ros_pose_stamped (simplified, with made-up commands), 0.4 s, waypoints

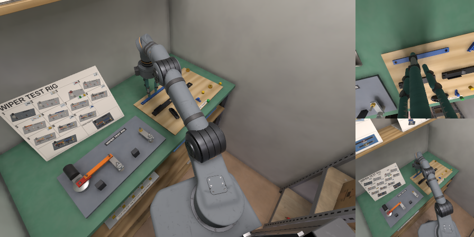R 744 46 67, 7 4 -100, 86 -51 4, 47. Camera 10 143 732, 57 -21 -79, -35 -94 0
pose: {position: {x: 0.7440, y: 0.0462, z: 0.0667}, orientation: {x: -0.868, y: -0.495, z: -0.041, w: 0.000}}
gripper: {position: 0.0473}

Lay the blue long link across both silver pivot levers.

pose: {position: {x: 0.7443, y: 0.0458, z: 0.0239}, orientation: {x: -0.868, y: -0.495, z: -0.040, w: 0.000}}
